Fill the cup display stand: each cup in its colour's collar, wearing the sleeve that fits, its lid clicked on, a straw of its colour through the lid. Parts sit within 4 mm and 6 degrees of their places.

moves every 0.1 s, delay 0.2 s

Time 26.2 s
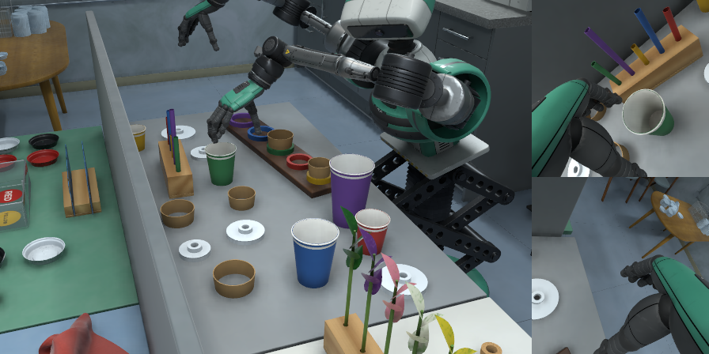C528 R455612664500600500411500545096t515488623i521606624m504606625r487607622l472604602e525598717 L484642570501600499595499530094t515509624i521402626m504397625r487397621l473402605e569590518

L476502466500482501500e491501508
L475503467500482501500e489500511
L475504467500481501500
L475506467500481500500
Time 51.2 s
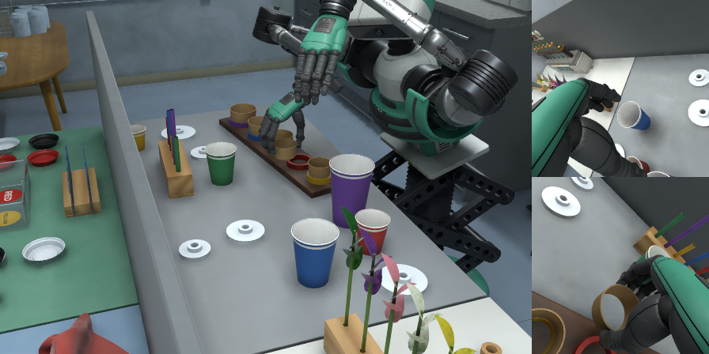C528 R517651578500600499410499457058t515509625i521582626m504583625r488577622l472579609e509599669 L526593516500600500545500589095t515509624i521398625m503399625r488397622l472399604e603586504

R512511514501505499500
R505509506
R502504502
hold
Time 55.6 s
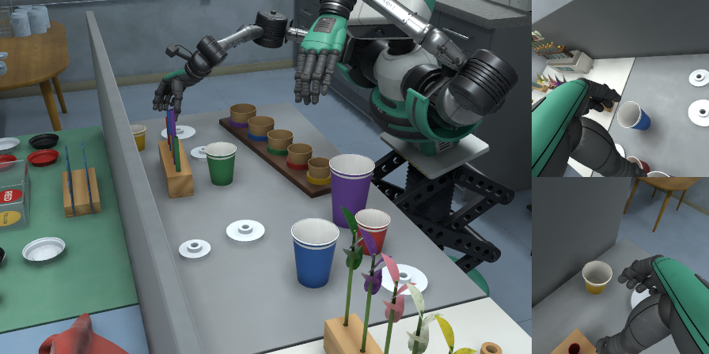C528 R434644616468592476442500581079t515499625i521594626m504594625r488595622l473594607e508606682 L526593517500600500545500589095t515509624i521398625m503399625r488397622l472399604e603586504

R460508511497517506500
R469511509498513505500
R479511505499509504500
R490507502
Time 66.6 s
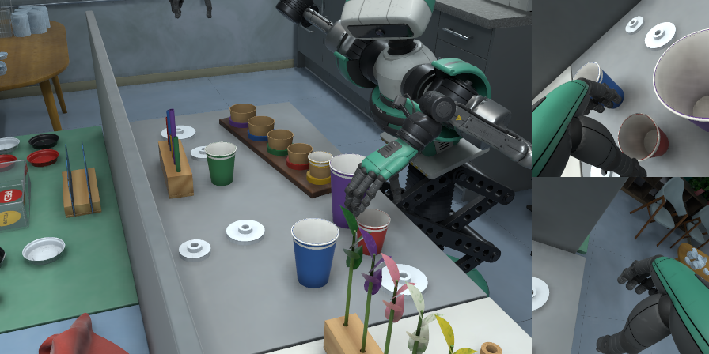C528 R452592676500600500400500503076t515501625i521592626m504592625r488592622l473593608e528596719 L558647500500600500595501532092t515507625i521400625m504399625r488399622l472400605e656637510

L500520500t500490499i500511500m500512500r500511500l501508503
L501516500t500491499i500505500m500505500r500504500l500509503
L500510500t500497500i500503500m500504500r500505500
L500505500m499500500r500507500l500508501
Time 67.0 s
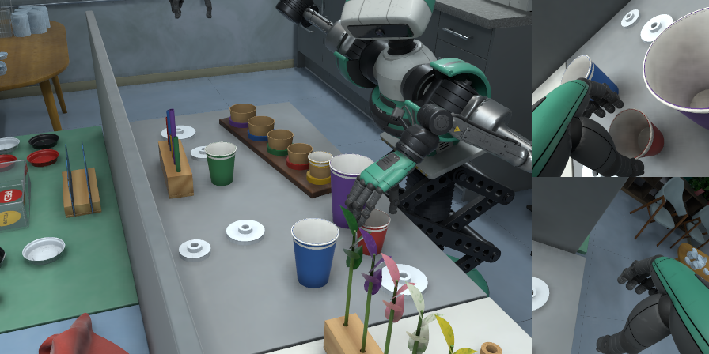C528 R452592676500600500400500503076t515501625i521592626m504592625r488592622l473593608e528596719 L558654500500600500595500532071t515497625i521412625m504411625r488410622l473406607e659638512

Li500503500
Lt500497500i500504500m500501500r500505500l500505500
Li500503500
L500498500
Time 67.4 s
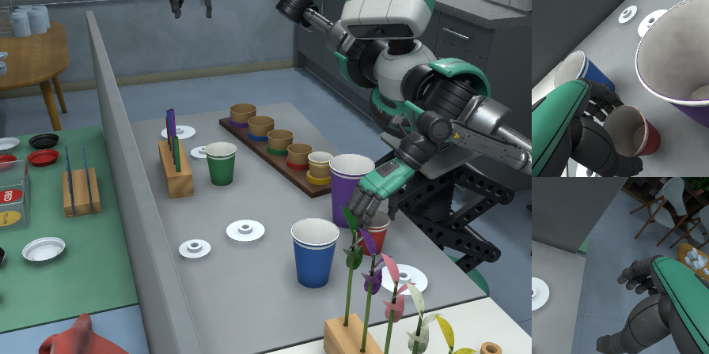C528 R452592676500600500400500503076t515501625i521592626m504592625r488592622l473593608e528596719 L558657500500600500595500532067t515495625i521414625m504413625r488417622l473416609e660639513

L501490500501500500500t500497500i500503500m500501500r500501500
L501479500m500501500r500502500l500501500
L499465501t501497500e486494487
L497455502t501496500i500504500m500501500e480489482
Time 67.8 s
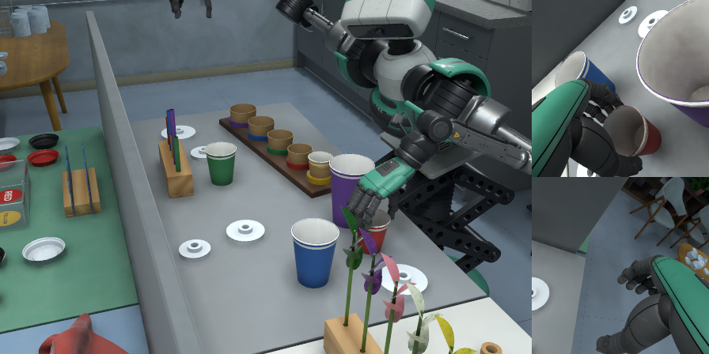C528 R452592676500600500400500503076t515501625i521592626m504592625r488592622l473593608e528596719 L558656500500600500595500532065t515494624i521415625m504414625r488419622l473418609e659638513

L494448502500501499500e475482478
L492446503e471478477
L487447506500502500500
L482450508500502500500
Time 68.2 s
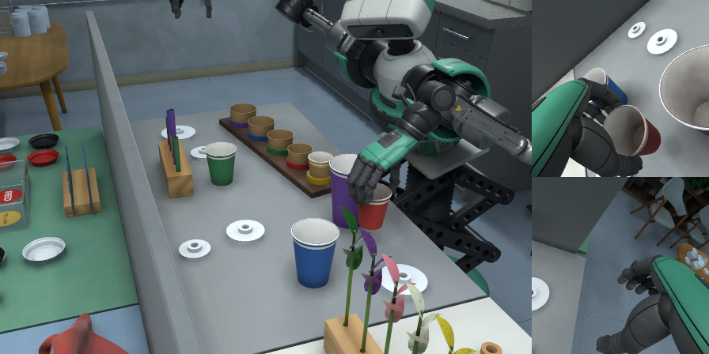C528 R451592676500600500400500503076t515501625i521592626m504592625r488592622l473593608e528596719 L557639500500600500595500531063t515494624i521415625m504415625r488421622l473419609e652634506

L475454511500503500500
L470460515500504500500
L465471519500505500500
L461482522500505500500
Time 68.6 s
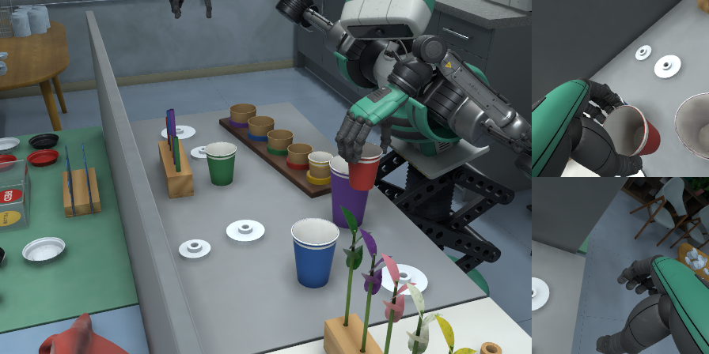C528 R451592676500600500400500503076t515501625i521592626m504592625r488592622l473593608e528596719 L549618503500600500596500528063t515494624i521415625m504415625r488421622l473419609e638622498

L459494527500506501500
L459503531500507501500
L461510535500507501500
L465514538500507501500e473486502
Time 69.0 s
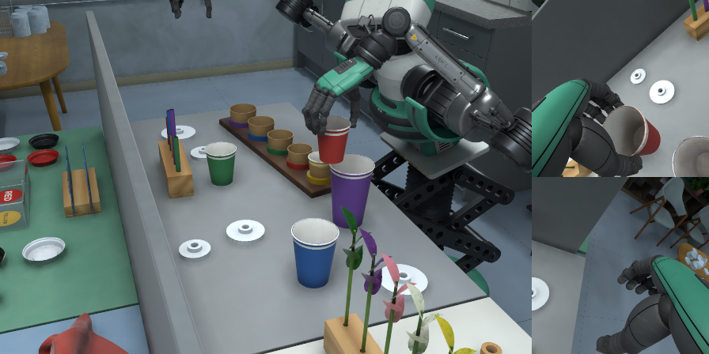C528 R451592676500600500400500503076t515501625i521592626m504592625r488592622l473593608e528596719 L534610512501600501598499521063t515493624i521416625m504415625r488421622l473419609e623610496

L470515542499508501500e476486503
L475515545500509501500e477487504
L482516549500508500500
L488516550500508500500
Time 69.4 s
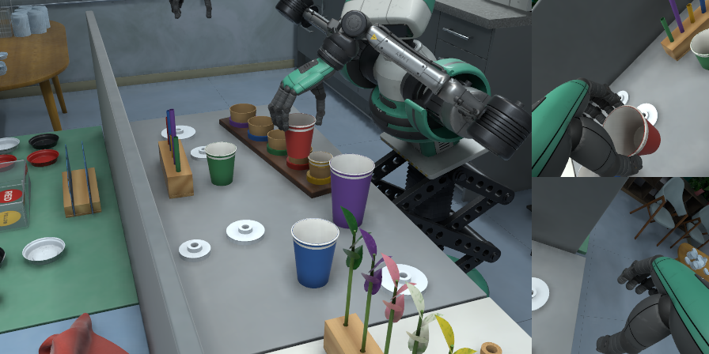C528 R451592676500600500400500503076t515501625i521592626m504592625r488592622l473593608e528596719 L519615528500600500599500510063t515493624i521416625m504415625r488421622l473419609e611604496

L495516551500508501500
L500516552501508501500
L506515552501507501500
L510515551500507500500e483490507
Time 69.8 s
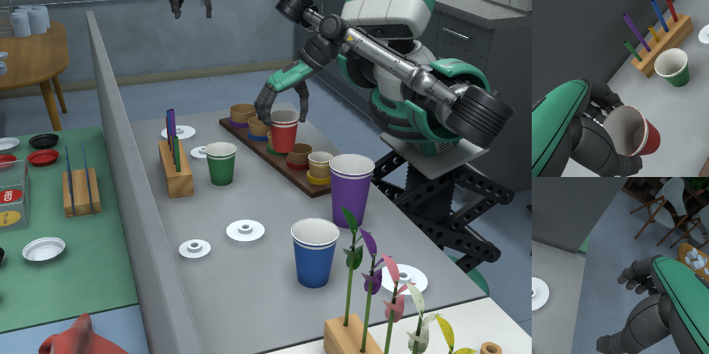C528 R451592676500600500400500503076t515501625i521592626m504592625r488592622l473593608e528596719 L513621549500600500600500498063t515493624i521416625m504415625r488421622l473419609e601600498

L515516550500507500500e484489508
L518516548500507500500e484489509
L520517546501506500500
L520518541501505500500
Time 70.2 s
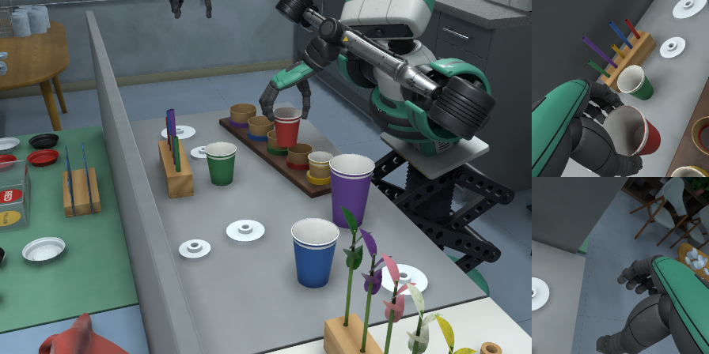C528 R451592676500600500400500503076t515501625i521592626m504592625r488592622l473593608e528596719 L517628570500600500599500488063t515493624i521416625m504415625r488421622l473419609e594596501

L516517531500504500500
L511514520
R501499500 L506508510
hold
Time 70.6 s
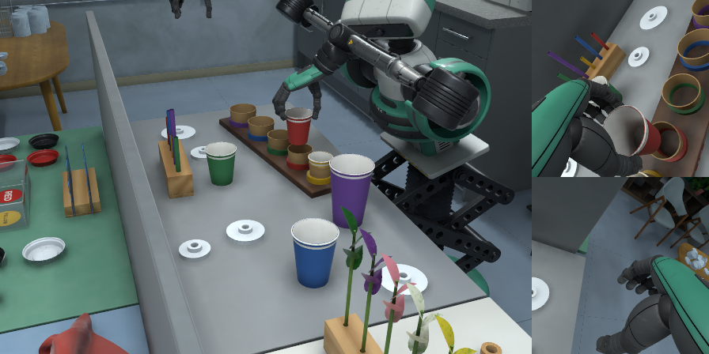C528 R451592676500600500400500503076t515501625i521592626m504592625r488592622l473593608e528596719 L525635587500600500598500481063t515493624i521416625m504415625r488421622l473419609e587593505

hold
hold
hold
L499505500
L499512500
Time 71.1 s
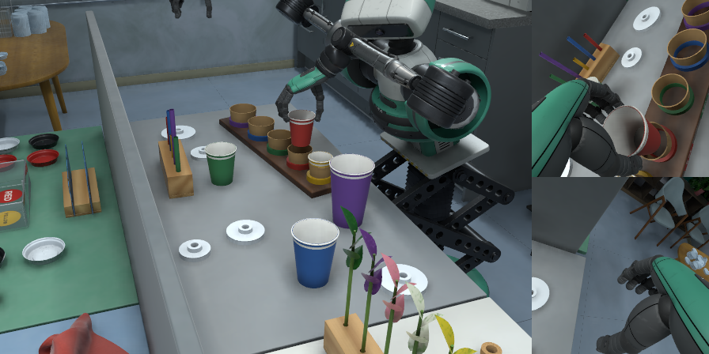C528 R452592676500600500400500503076t515501625i521592626m504592625r488592622l473593608e528596719 L526637589500600500598500480063t515493624i521416625m504415625r488421622l473419609e585593506

L499519500
L499522500
L500523500e497507499
L500523500e498506498
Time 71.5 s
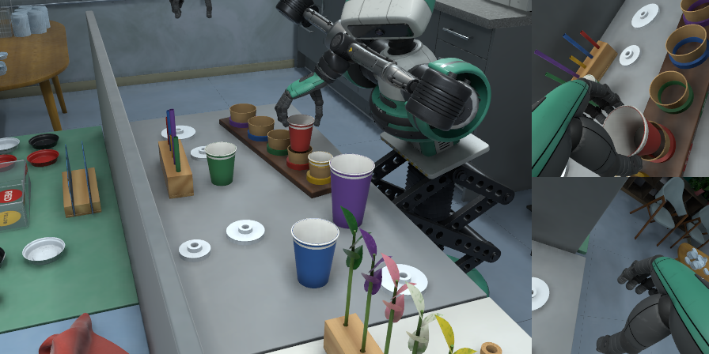C528 R452592676500600500400500503076t515501625i521592626m504592625r488592622l473593608e528596719 L526642589500600500598500480063t515493624i521416625m504415625r488421622l473419609e584595505

L500519500e499505497
L500513500501501501500
L501507500
hold
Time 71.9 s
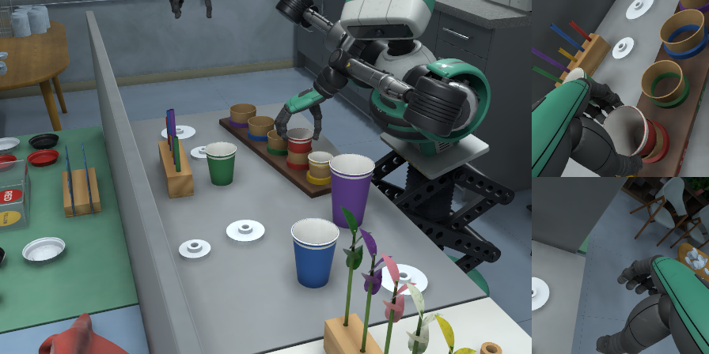C528 R452592676500600500400500503076t515501625i521592626m504592625r488592622l473593608e528596719 L526651589500600500598500480063t515493624i521416625m504415625r488421622l473419609e583598505

hold
hold
Lt500499500i500502500
L501500499t500499500i500501500
Lt500501500i500499500m500499500r500499500l500499500
